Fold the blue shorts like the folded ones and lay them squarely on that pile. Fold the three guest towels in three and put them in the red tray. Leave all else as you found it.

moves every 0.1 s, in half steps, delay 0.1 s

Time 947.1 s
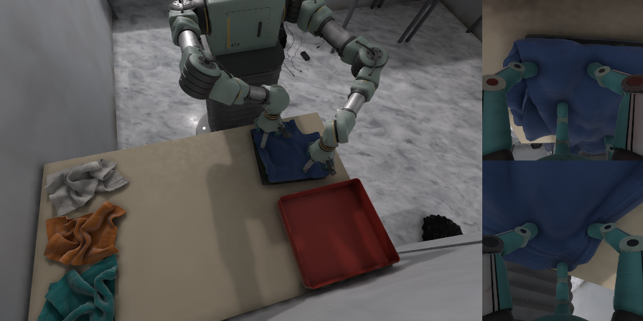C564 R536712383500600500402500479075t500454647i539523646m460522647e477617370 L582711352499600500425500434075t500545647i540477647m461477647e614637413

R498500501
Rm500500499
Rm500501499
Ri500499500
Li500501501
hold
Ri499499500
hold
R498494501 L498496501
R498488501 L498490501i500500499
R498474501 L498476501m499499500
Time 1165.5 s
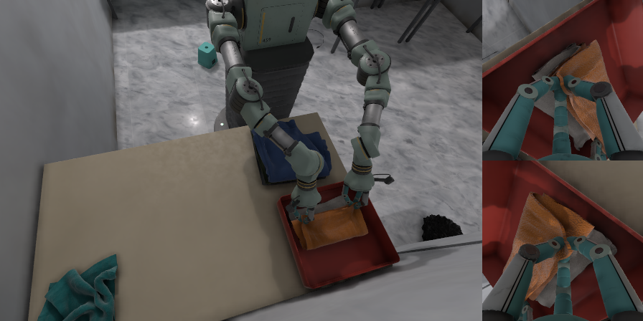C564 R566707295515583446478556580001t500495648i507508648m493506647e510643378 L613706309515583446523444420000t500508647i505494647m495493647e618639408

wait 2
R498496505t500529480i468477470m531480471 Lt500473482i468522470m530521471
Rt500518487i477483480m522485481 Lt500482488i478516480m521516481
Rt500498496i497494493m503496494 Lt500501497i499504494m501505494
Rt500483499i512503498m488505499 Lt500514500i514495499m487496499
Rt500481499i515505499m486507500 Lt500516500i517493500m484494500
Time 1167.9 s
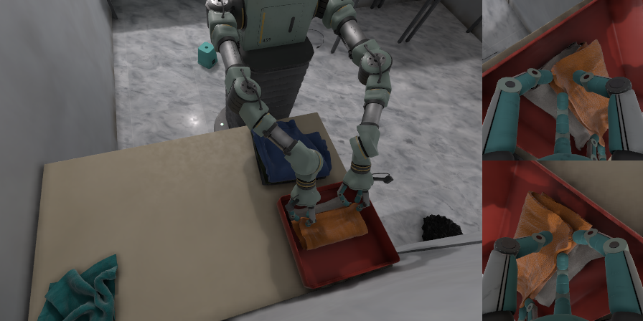C564 R565707295515583446478556580033t500476646i521512647m479512647e508643378 L613706309515583446522444420033t500524646i521488646m479488646e619638408

hold
hold
R498494508 L498494508
R495490512 L498490513e501494502
R493482520501502497500 L496482518e509484504
R491474525 L496476523498502501500
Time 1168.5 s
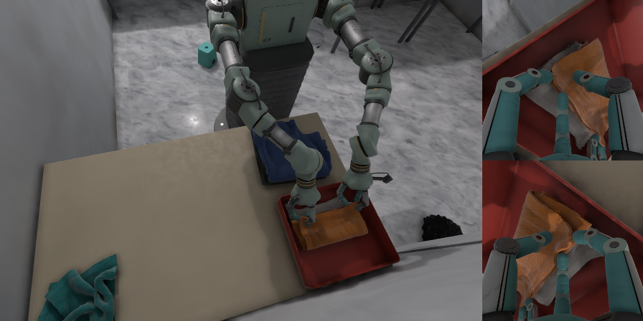C564 R565706296515583446477556580033t500476646i521512647m479512647e507642377 L613706310515583446522444420033t500524646i521488646m479488646e619637409

R490462528 L493464524
R491452530 L492456527501500502500
R492446527503500501500 L492446527503500501500
R492442527e487456498 L492444527
R492442527504500503500 L493444529503500501500
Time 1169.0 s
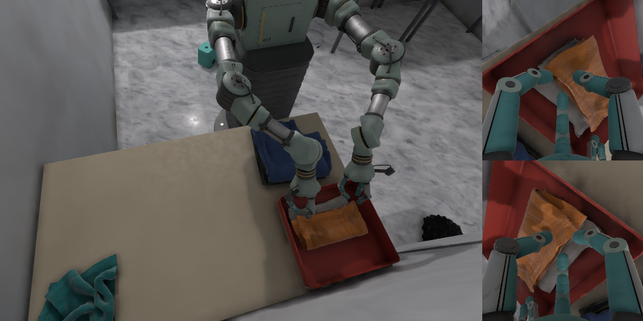C564 R564699301515583446478556580033t500476646i521512647m479512647e499635376 L611698314515583446522444420033t500524646i521488646m479488646e625629411

R491442530504500503500 L494444531504500503500
R489446531505500502500 L493446533505500502500
R488446532 L494448535
R487448534504500500500 L491448537504500500500
R484448538505500502500 L492450539505500502500
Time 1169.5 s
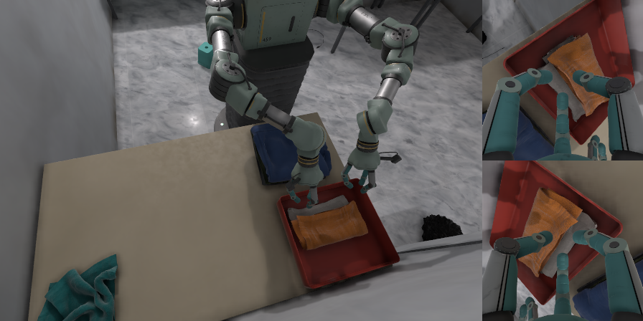C564 R562687307514585449478553582033t500476646i521512647m479512647e495624376 L610687321514585448522447418033t500524646i521488646m479488646e629618414

R484450538 L492450541
R484450541504500503500 L493452542505500502500
R482454542505500502500 L494452544
R482452542 L493452545505500502500
R480454543504500500500 L494454547e510462522
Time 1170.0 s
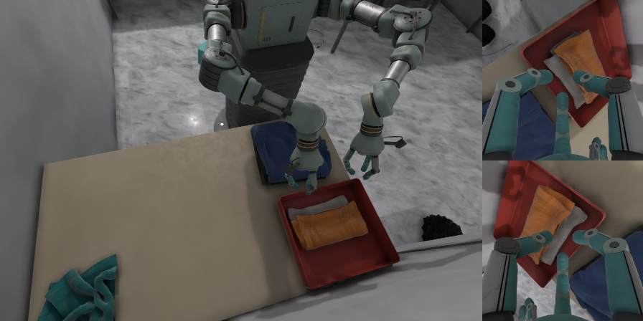C564 R559676316513586451477550583033t500476646i521512647m479512647e488615377 L609676329513586451523449417033t500524646i521488646m479488646e634609419

R480458543504500500500 L494458547505500502500
R483464539 L494464544
R484470534504500503500 L496470539
R489478526 L499478528503500501500
R493486517 L499486519
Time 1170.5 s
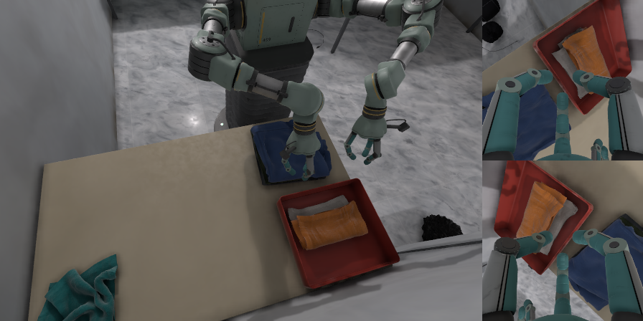C564 R555668324514588454477548585033t500476646i521512647m479512647e482609379 L607668339513588454523452415033t500524646i521488646m479488646e637600425

R496492509
hold
L499496503
hold
hold
